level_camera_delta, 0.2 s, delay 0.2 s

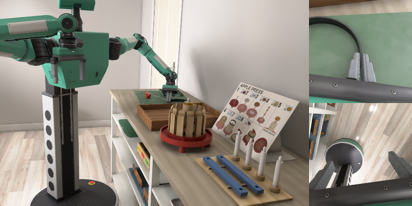R -323 209 1101, 0 100 0, -64 0 -77, 110. L 125 499 1972, -9 70 -71, -99 0 13, 5. Base. Camera 530, 1 26 97, 100 -5 0

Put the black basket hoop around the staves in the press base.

R500500500500500500500 L500489499500500500495 B500500500
